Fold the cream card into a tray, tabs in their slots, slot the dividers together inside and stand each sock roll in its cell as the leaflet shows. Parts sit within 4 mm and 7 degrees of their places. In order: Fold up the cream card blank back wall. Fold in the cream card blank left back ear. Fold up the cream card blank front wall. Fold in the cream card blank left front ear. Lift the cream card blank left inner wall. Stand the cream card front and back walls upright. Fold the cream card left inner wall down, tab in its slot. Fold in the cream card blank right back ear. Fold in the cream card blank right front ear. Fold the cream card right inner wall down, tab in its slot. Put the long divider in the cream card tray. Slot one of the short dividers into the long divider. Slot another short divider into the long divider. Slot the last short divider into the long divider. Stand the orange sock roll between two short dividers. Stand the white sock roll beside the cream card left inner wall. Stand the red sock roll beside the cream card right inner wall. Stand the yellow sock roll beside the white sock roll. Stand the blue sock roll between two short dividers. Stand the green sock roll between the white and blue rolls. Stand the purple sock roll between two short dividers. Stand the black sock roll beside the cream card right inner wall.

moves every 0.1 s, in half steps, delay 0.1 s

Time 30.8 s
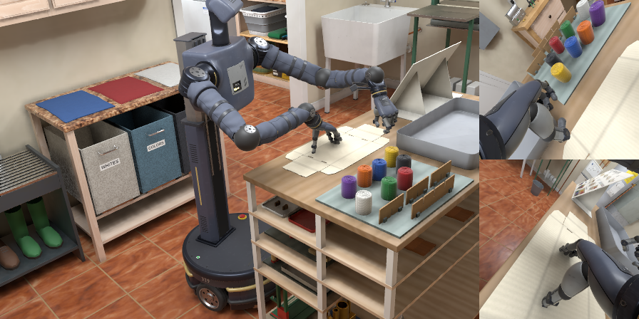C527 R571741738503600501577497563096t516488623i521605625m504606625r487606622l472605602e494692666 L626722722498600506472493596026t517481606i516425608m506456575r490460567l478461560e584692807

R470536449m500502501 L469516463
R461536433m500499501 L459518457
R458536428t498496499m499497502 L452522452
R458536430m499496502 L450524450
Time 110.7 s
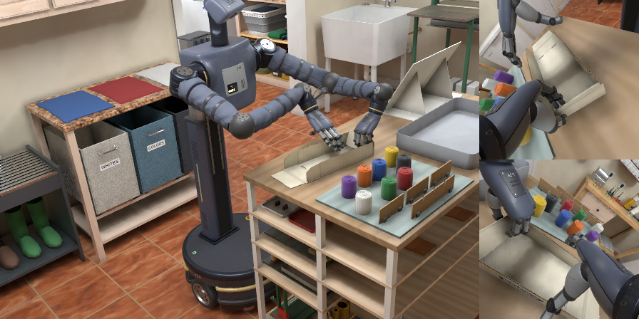C527 R570721707504600506559503419096t515464607i521629607m504630609r487631605l470622587e491683672 L610734720512599507584486552016t515469623i524438624m506437624r490457556l478458551e589693793

R517498558503468510500i500501500e526486522
R517498558503468510500e526484522
R517498558503468508500e527470518
R517498558501466508500e531454519
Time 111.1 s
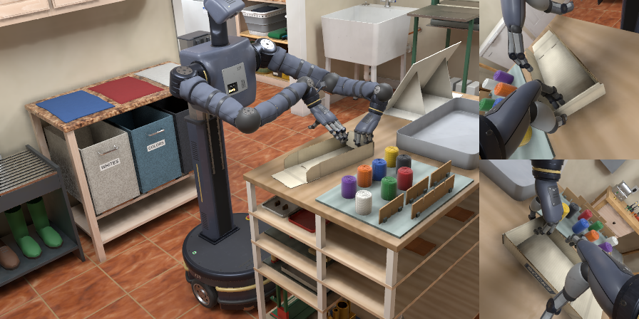C527 R573720720495600508575509435096t515464606i521630607m504630608r487631604l469625583e496680677 L610734720512599507584486552016t515469623i524438624m506437623r490457556l478458551e589693793

R517500558501468508500e530450521
R517500558503468508500
R517498558503468510500
R518500556503470510500
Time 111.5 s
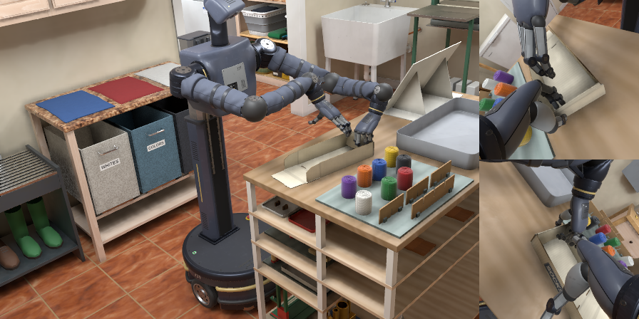C527 R576720732486599507588516455096t515464606i521630607m504630608r487631604l469625583e502671681 L610734720512599507584486552016t515469623i524438624m505437623r490457556l478458551e589693793

R522504548503478506500
R523510536502486502500
R516510519
R507504507500498500500
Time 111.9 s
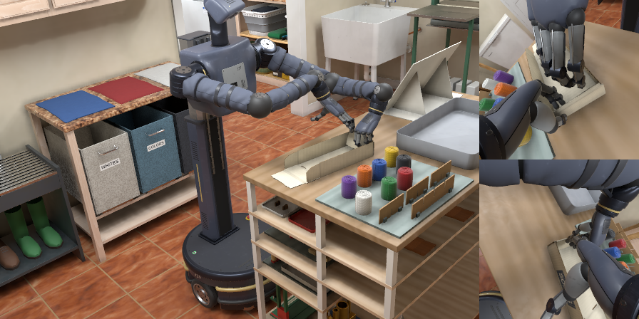C527 R581721741481598506593520469096t515464606i521630607m504630608r487631604l469625583e507671689 L610734720512599507584486552016t515469623i524438624m505437623r490457556l478458551e589693793

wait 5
R500500498
hold
hold
hold
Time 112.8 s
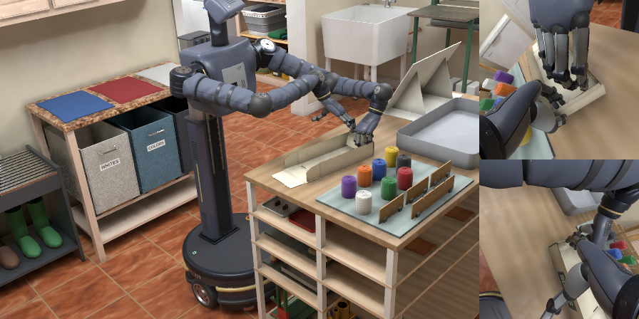C527 R581722741481598506593520469096t515464606i521630607m504630608r487631604l469625583e508671690 L610734720512599507584486552016t515469623i524438624m505437623r490457556l478458551e589693793

R502510500
R504518502
R502522502
R498520500502500500500
R492524497
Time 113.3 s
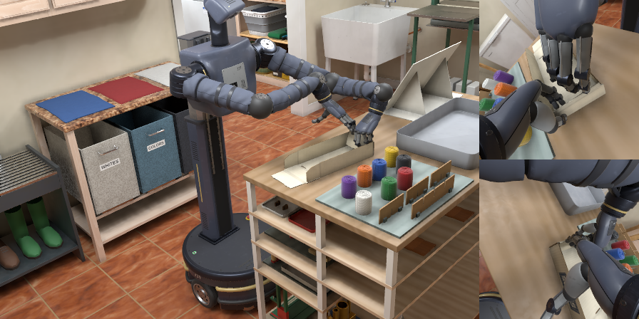C527 R582724741481598506593520469096t515464606i520630607m504630608r487631604l469625583e508673691 L610734720512599507584486552016t515469623i524438624m505437623r490457556l478458551e589693793

R488530495i502499501
R489534493i502497502e496508496
R489538491i501494504 L500504498
R491540491i501491507
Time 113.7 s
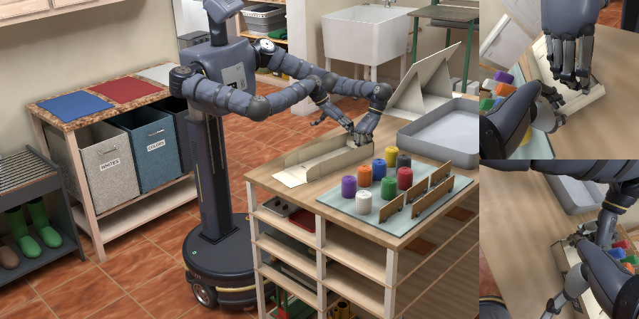C527 R580726742485599506594516470096t515464606i521636602m504630608r487631604l469625583e506674689 L610734720512599507584486552015t514469623i524439624m505438623r490457556l478458551e589693793

R489544489i501489509
R489546489i500486512
R489550487i499482515 Lt503479493i498509497
R487554487i499478517
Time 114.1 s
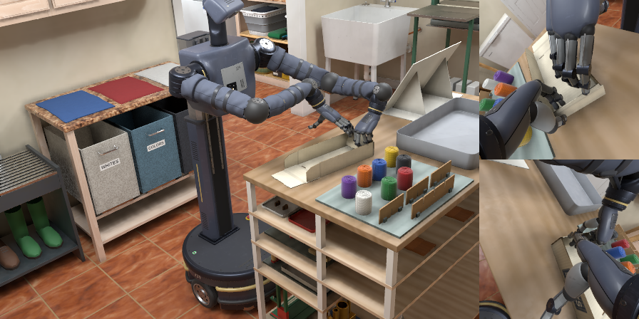C527 R578729742490599505595511470096t515464606i523641597m504630608r487631604l469625583e505676687 L610734720513599507584486552015t514470623i524440624m505439623r490457556l478458551e589693793

R487556487i498474519
R489554487i498470522 Lt504479493m500505498
Ri497466524 Lt505477492i499507498m500504499
Ri498462525 Lt505482494m500505499
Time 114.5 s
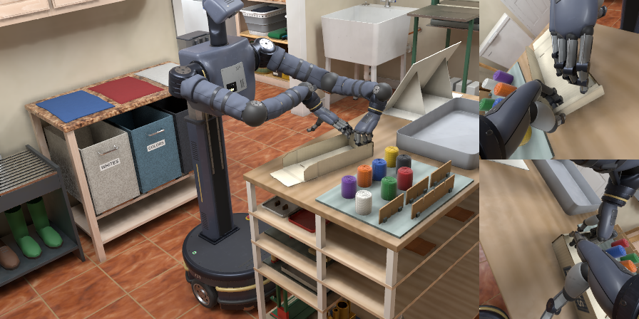C527 R577731741493600505595508471096t515464606i522644594m504630608r487631604l469625583e503678685 L610735720513599507584485552005t512464622i523445623m505444621r490457556l478458551e589693793

Ri498459525 Li499507498m500506498
Ri499459525 Lt505482494i499508498m500507498
Ri499458524 Lt504487496i499505498m500505498
Lt501497499i500501499m500501499
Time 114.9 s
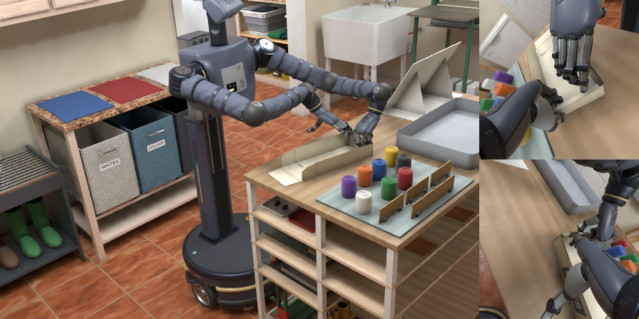C527 R577731741494600505595507470096t515464606i522642596m504630608r487631604l469625583e503678685 L610734720513599507584485552005t513464623i523445624m506444622r490457556l478458551e589693793

Lt500501500i500498500m500498500
Lt500502500i500497500m500497500
Lt500503500i500496500m500496500
Lt500503499i500496500
